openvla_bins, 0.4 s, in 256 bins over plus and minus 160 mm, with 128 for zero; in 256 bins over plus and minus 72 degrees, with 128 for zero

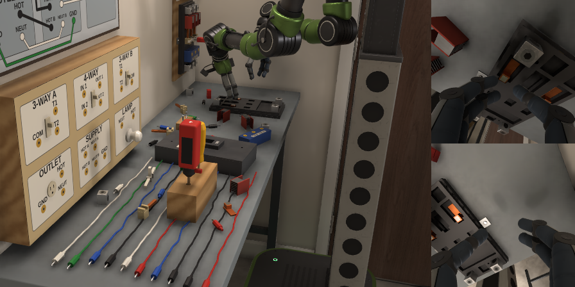R 161 -270 2109, -4 93 37, 67 -26 70, 43, tips 0 -31 145, 12 30 147, -12 29 147. L 60 -174 1982, 30 93 23, -17 -19 97, 18, tips 0 23 146, 12 -16 147, -12 -10 146. Base. Camera 1492, 4 -93 -38

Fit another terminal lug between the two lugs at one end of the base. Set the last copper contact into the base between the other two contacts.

128 128 128 128 128 128 87 128 128 128 128 128 128 128 128 128 128 126 127 128 128 128 31 128 126 128 128 128 128 128 126 128 128 128 128
